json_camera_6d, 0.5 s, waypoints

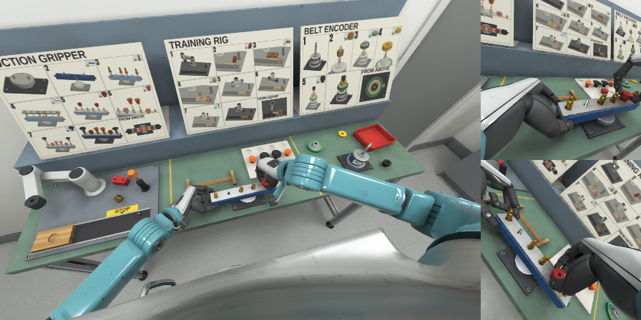R 81 73 602, 0 58 81, -47 -71 51, 21, tips 15 29 124, 21 64 125, 4 65 125. L -86 131 608, 76 20 62, 25 78 -57, 17, tips 15 -26 124, 14 -70 125, 6 -45 63. Base. Head -14 54. Camera 616, 0 -58 -81
{"right": {"position": [0.081, 0.073, 0.602], "rotation": [-0.881, 0.385, -0.275, -0.473, -0.715, 0.515], "gripper": 0.021, "thumb": [0.015, 0.029, 0.124], "index": [0.021, 0.064, 0.125], "middle": [0.004, 0.065, 0.125]}, "left": {"position": [-0.086, 0.131, 0.608], "rotation": [0.595, -0.589, -0.547, 0.254, 0.783, -0.568], "gripper": 0.017, "thumb": [0.015, -0.026, 0.124], "index": [0.014, -0.070, 0.125], "middle": [0.006, -0.045, 0.063]}, "base": [0.000, 0.000, 0.000], "head": [-0.250, 0.950]}

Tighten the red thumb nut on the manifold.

{"right": {"position": [0.081, 0.073, 0.602], "rotation": [-0.998, 0.048, -0.034, -0.059, -0.815, 0.577], "gripper": 0.000, "thumb": [0.019, 0.060, 0.111], "index": [0.020, 0.043, 0.117], "middle": [0.005, 0.050, 0.119]}, "left": {"position": [-0.087, 0.131, 0.608], "rotation": [0.595, -0.589, -0.547, 0.252, 0.783, -0.568], "gripper": 0.001, "thumb": [0.018, -0.061, 0.110], "index": [0.021, -0.033, 0.109], "middle": [0.006, -0.045, 0.063]}, "base": [0.000, 0.000, 0.000], "head": [-0.251, 0.950]}
